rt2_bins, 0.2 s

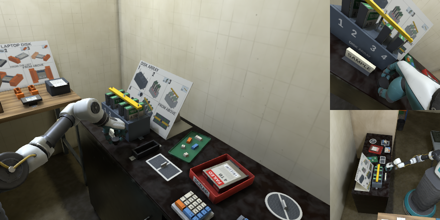R 462 -463 51, 1 -1 -100, 87 -49 2, 28, tips 16 26 124, 24 69 125, 6 69 125, -9 41 58, -21 40 52. Base. Camera -210 -887 638, 84 26 -48, 32 -95 6

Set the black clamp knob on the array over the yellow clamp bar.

0 139 137 150 119 119 151 220 127 125 129 128 129 128 128 130 129 127 129 128 128 129 127 128 128 128
